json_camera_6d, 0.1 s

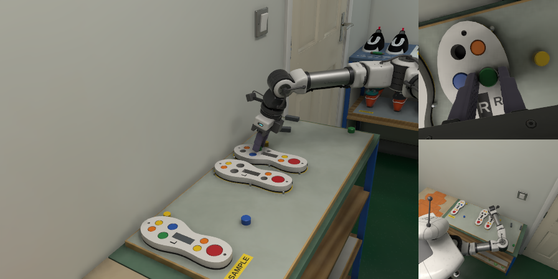R 158 18 1234, -20 79 57, 55 -39 74, 26. Base. Camera 623, -5 -90 -44
{"arm": {"position": [0.158, 0.018, 1.234], "rotation": [-0.811, -0.466, 0.355, 0.549, -0.394, 0.737], "gripper": 0.026}, "base": [0.000, 0.000, 0.000]}

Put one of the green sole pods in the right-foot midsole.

{"arm": {"position": [0.158, 0.018, 1.234], "rotation": [-0.811, -0.466, 0.355, 0.549, -0.394, 0.737], "gripper": 0.035}, "base": [0.000, 0.000, 0.000]}
